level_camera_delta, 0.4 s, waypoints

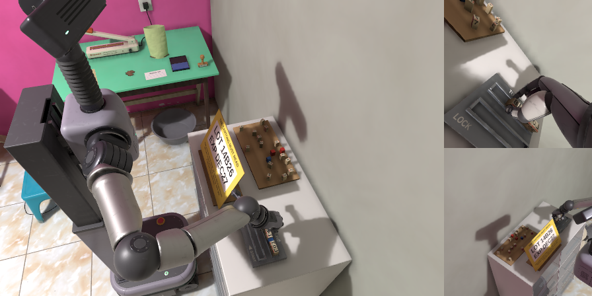R 124 857 394, -9 100 -2, 96 9 25, 9, tips 13 25 104, 13 55 105, 5 38 53, -8 36 47. Base. Camera 899, -1 76 65, 100 2 0

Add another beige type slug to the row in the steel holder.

R500495499500500500501t500498500i500501500m500499505r500499506 B500500500
